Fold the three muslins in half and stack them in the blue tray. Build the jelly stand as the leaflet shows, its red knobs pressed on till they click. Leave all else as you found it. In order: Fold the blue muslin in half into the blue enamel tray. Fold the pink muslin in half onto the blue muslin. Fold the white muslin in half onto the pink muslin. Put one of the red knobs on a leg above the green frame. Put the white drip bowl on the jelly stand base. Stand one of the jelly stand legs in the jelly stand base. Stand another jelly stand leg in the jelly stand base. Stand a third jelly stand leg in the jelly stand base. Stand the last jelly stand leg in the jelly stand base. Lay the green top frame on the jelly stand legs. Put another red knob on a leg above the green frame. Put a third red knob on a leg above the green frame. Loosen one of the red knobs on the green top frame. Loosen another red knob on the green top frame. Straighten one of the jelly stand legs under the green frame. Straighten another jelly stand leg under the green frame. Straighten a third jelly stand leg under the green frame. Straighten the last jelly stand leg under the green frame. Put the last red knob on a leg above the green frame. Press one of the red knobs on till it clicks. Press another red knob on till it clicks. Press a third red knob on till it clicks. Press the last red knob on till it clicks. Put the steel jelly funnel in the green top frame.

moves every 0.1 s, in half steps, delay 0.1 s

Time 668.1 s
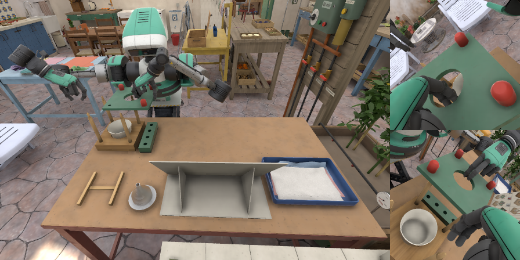C539 R366597435500600500599500516033t515523625i524571626m506571626r490540566l479539559e316594491 L438607450499600501600501496057t515489624i524417626m507417625r490457556l478458551e529610462

R488486513 L431500499499500503500e449484474
R488486513 L429498499
R488488513 L429500499
R488486513 L431500499
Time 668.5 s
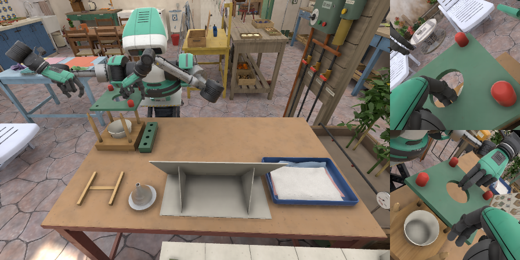C539 R363594438500600500599500516033t515523625i524571626m506571626r490540566l479539559e315594493 L422608449499600501600501496057t515489624i524417626m507417625r490457556l478458551e516606455

R490490512 L441502501499502503500
R491492510 L453504501
R495494508 L468510501
R496494506 L481514501
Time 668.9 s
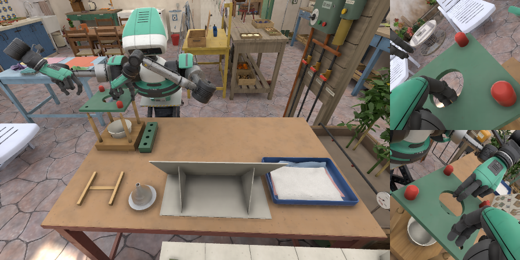C539 R361592440500600500599500516033t515523625i524571626m506571626r490540566l479539559e314594494 L411609449499600500600501495057t515489624i524417626m507417625r490457556l478458551e507605453

L492510501
hold
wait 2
L501498502501500502500
L500500500503500503500
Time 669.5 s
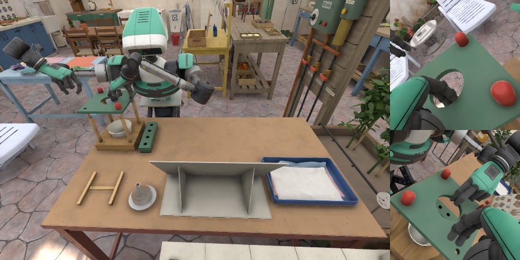C539 R360592440500600500599500516033t515523625i524571626m506571626r490540566l479539559e314594494 L410611449499600500600501495057t515489624i524417626m507417625r490457556l478458551e507606453

L500504500
L500504500503498501500
L501506502
L501506502501500502500
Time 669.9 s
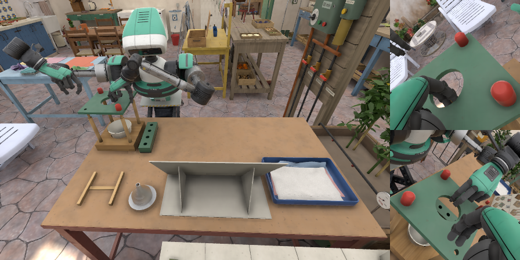C539 R360592440500600500599500516033t515523625i524571626m506571626r490540566l479539559e314594494 L410612449498600502600502495057t515489624i524417626m507417625r490457556l478458551e507607453

L501508502
L500506500
L500506500
L501506502
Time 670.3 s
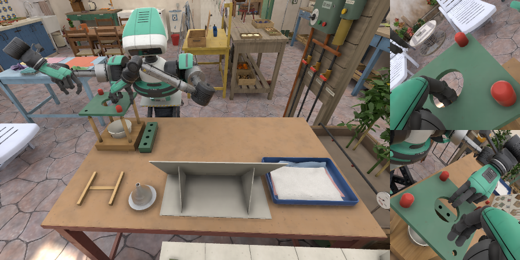C539 R360592440500600500599500516033t515523625i524571626m506571626r490540566l479539559e314594494 L410614449498600502600502495057t515489624i524417626m507417625r490457556l478458551e508608453

L501506502
L501504502
L500502500t505456488i498522497m498523494
hold
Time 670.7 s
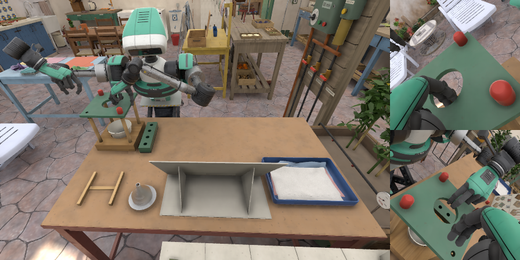C539 R360592440500600500599500516033t515523625i524571626m506571626r490540566l479539559e314594494 L410615449498600502600502495057t515489624i524417626m507417625r490457556l478458551e508609453

L500498500500500500500
hold
hold
L501500502
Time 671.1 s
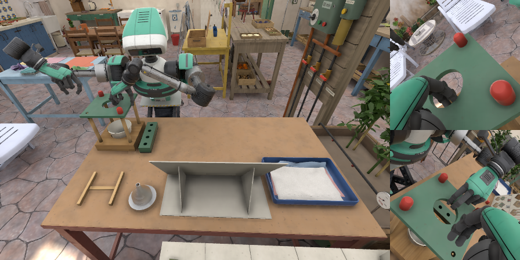C539 R360592440500600500599500516033t515523625i524571626m506571626r490540566l479539559e314594494 L410616449499600503600501495057t516489624i523417626m506417625r490457556l478458551e508609453

hold
L501502502
L500504500499500503500
L500504500
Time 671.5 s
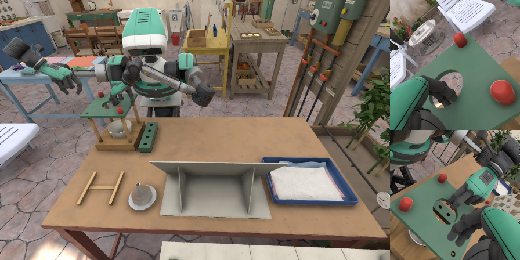C539 R360592440500600500599500516033t515523625i524571626m506571626r490540566l479539559e314594494 L410617450499600502600502495057t516489624i523417626m506417625r490457556l478458551e508610453

L500504500t503456487i499522496
L501504502
L501504502
L501502502
